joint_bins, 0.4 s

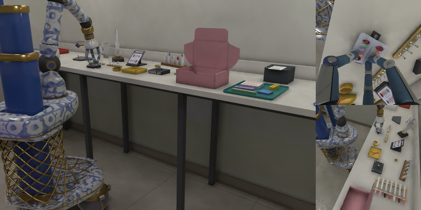R joints 45 9 43 114 -14 49 29, 475 -56 840, 18 -8 -98, 90 -39 20, 19, tips 0 -35 146, 8 4 147, -7 4 147. Torso joints 332. Base. Camera -1297 -922 1153, 92 24 -30, 24 -97 -1

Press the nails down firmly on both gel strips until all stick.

127 129 128 127 127 128 129 32 128 128 128 128 128 128 128 128 128 128 128 128 128
